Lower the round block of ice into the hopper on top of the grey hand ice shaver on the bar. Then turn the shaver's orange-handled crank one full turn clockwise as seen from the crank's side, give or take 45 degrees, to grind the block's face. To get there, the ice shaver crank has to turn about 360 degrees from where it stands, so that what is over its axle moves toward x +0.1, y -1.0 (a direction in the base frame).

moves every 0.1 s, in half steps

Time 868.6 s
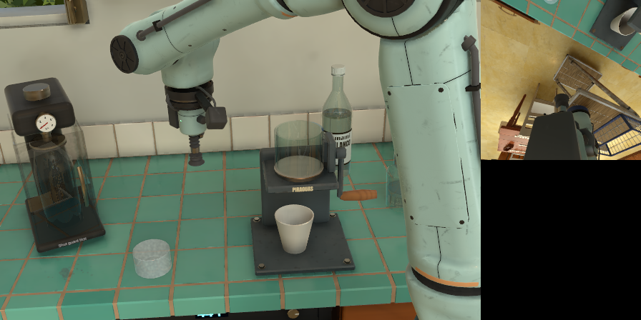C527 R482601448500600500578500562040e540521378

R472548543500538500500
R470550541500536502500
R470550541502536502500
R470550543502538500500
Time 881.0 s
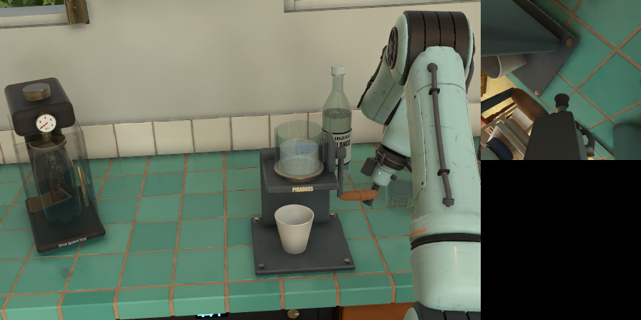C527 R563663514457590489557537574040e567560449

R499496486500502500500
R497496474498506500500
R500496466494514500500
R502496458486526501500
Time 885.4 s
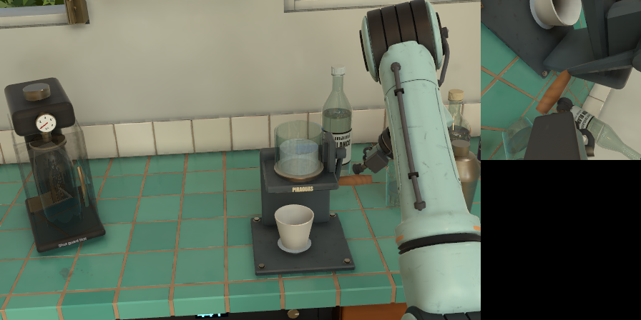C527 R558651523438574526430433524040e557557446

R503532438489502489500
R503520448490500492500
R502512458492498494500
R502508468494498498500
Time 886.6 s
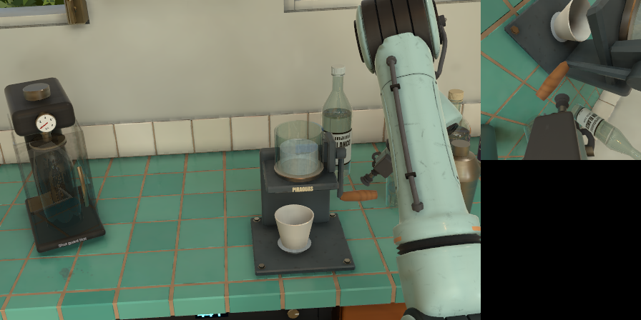C527 R562648513442579520426439529040e554552442

R533432488
R529436489
R522450491
R516466493
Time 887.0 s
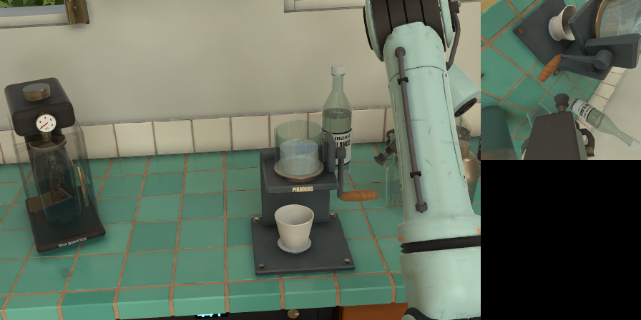C527 R567636512442579520426439529040e556546436

R510478496
R506484496
R504490496
hold
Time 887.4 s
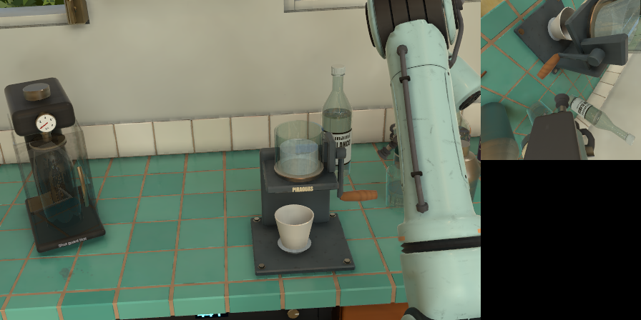C527 R569633511442579520426439529040e556544435

hold
hold
hold
hold
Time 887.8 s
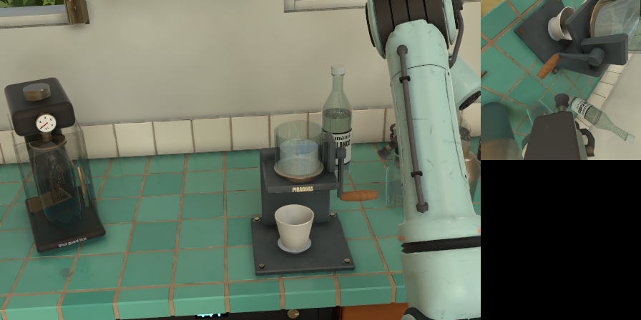C527 R569633511442579520426439529040e556545435

R500500496
hold
hold
hold
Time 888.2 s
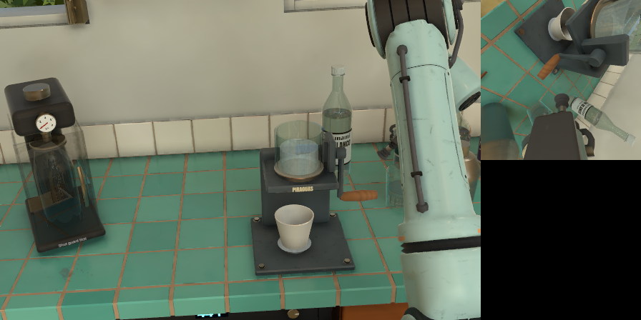C527 R568634511442579520426439529040e556545435

hold
hold
hold
hold
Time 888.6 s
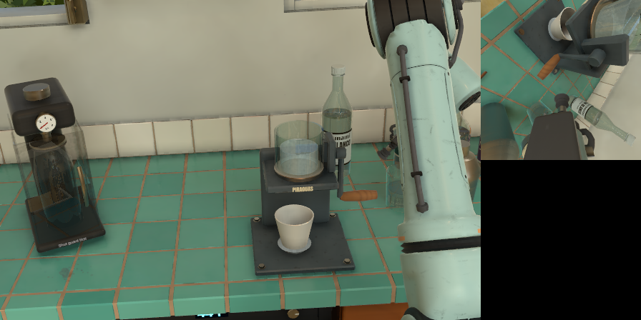C527 R568634511442579520426439529040e556545435

hold
hold
hold
hold
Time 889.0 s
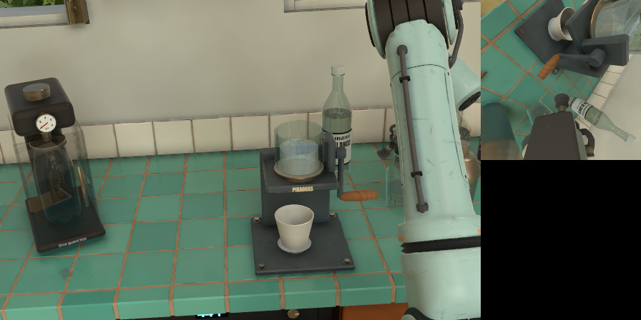C527 R568634511442579520426439529040e556545435

hold
hold
hold
hold
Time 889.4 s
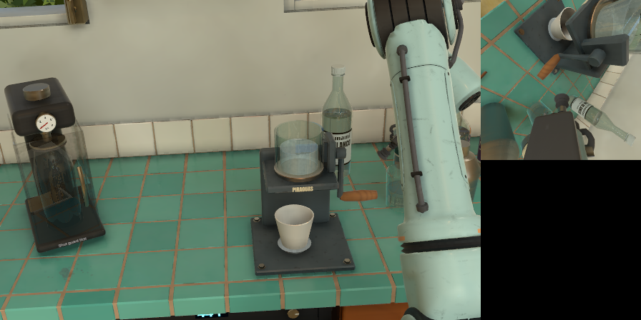C527 R568634511442579520426439529040e556545435

done
